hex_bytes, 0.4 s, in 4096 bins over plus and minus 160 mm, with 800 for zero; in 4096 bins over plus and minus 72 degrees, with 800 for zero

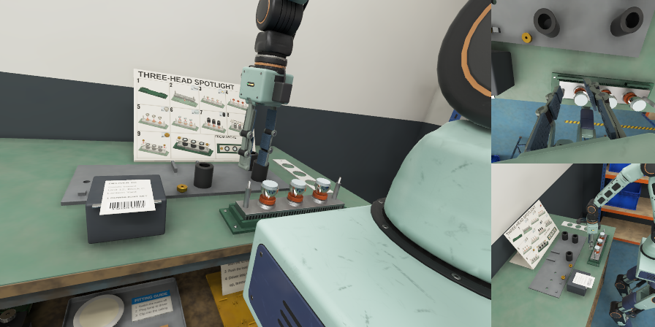R 45 161 509, 1 100 -1, 70 0 72, 49. Base. Camera 291, 5 33 94, 99 -15 0

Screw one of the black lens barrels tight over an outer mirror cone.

B437838047FA7FD4FC9D0800800800
